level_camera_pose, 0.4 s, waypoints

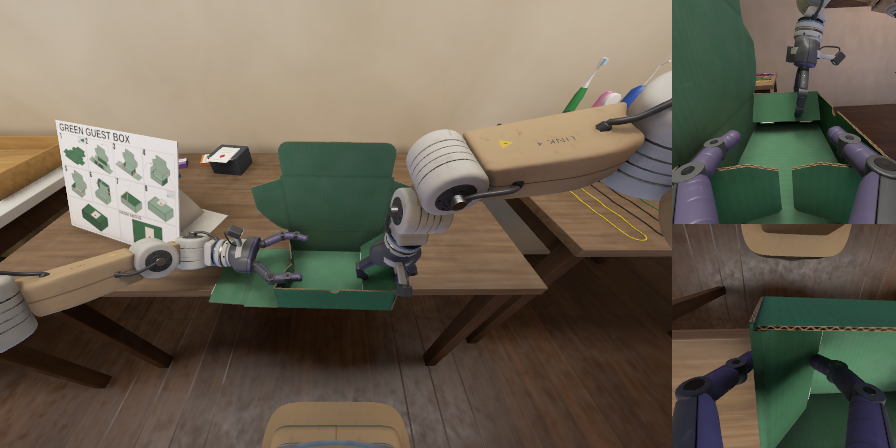R 101 438 280, -7 98 17, -100 -8 2, 53, tips 0 -35 145, 0 35 146. L -83 405 313, 100 5 -1, -1 0 -100, 91, tips 0 54 146, 0 -54 147. Base. Head 0 44. Camera 485, 0 70 72, 100 0 0
R525610320493598517400492502053t500500500i500500500 L479601328600505499499500400091t500500500i500500500 B500500500 E500500

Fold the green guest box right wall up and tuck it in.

R527612320513598517401513502035t500509499i500489499 L479604328600503499499500400092t500502500i500501499 B500499500 E502498
